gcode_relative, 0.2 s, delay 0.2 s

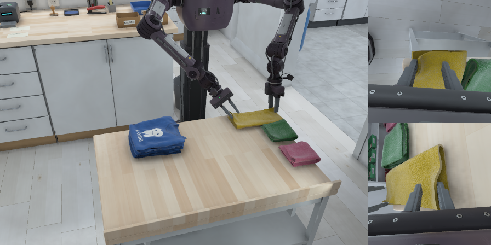R 592 -14 833, 57 51 -65, 1 -79 -61, 28. L 593 193 834, 22 0 -98, 98 1 22, 45. Base. Camera 1842 -619 1713, -79 23 -56, 27 96 2

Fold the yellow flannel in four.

T1 G91 G1 X-5.2 Y-12.5 Z7.2 A0.0 B0.0 C0.0 S30.8
T2 G91 G1 X-8.4 Y0.4 Z12.6 A0.4 B-2.1 C-1.3 S50.2
